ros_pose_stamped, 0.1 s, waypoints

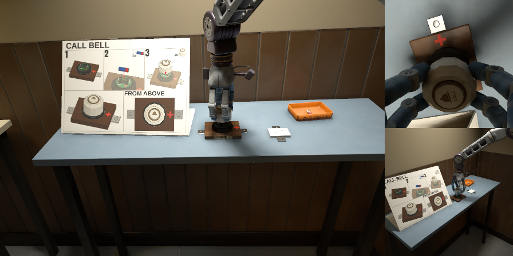R 881 281 71, 0 -1 -100, -97 25 0, 39, tips 19 -27 146, 18 28 146, -18 28 146, -18 -27 146. Camera 121 320 456, 86 6 -50, 4 -100 -5
pose: {position: {x: 0.8812, y: 0.2806, z: 0.0708}, orientation: {x: 0.613, y: -0.790, z: 0.004, w: 0.001}}
gripper: {position: 0.0386}
thumb: {thumb_x: 0.0190, thumb_y: -0.0266, thumb_z: 0.1457}
index: {index_x: 0.0184, index_y: 0.0280, index_z: 0.1461}
middle: {middle_x: -0.0184, middle_y: 0.0280, middle_z: 0.1458}
ring: {ring_x: -0.0184, ring_y: -0.0270, ring_z: 0.1460}

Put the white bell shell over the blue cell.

pose: {position: {x: 0.8807, y: 0.2793, z: 0.0471}, orientation: {x: 0.603, y: -0.798, z: 0.003, w: -0.002}}
gripper: {position: 0.0245}
thumb: {thumb_x: 0.0181, thumb_y: 0.0034, thumb_z: 0.1336}
index: {index_x: 0.0184, index_y: -0.0153, index_z: 0.1244}
middle: {middle_x: -0.0184, middle_y: -0.0151, middle_z: 0.1250}
ring: {ring_x: -0.0184, ring_y: 0.0159, ring_z: 0.1245}
